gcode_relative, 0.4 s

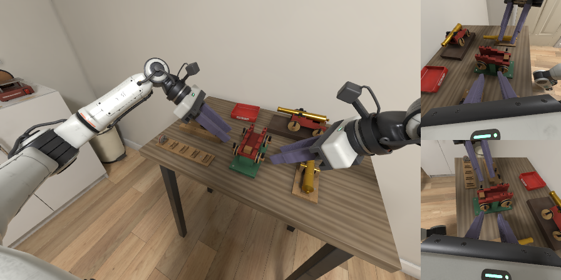R 513 -22 82, 31 60 -74, 90 -44 2, 40. L 556 144 78, 16 -73 -66, -98 -21 0, 40. Base. Head 22 39. Camera 149 32 389, 72 29 -63, 37 -93 0

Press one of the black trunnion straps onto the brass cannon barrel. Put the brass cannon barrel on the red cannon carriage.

T1 G91 G1 X3.3 Y-19.4 Z-2.7 A1.0 B-1.0 C-16.5 S39.7
T2 G91 G1 X25.5 Y14.6 Z-6.5 A0.4 B0.2 C16.8 S39.7
